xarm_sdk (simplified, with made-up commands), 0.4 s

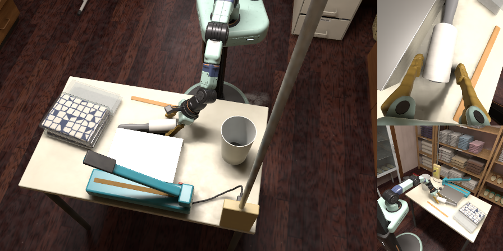R 412 -259 765, -5 -59 -80, -100 8 0, 71. Camera 1075 -244 1891, -50 4 -87, 12 99 -2
arm.set_servo_cartesian([412.5, -258.8, 765.5, 179.8, -36.5, -94.4])
arm.set_gripper_position(603)

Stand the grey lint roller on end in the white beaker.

arm.set_servo_cartesian([412.3, -258.7, 765.7, 179.8, -36.5, -94.5])
arm.set_gripper_position(340)
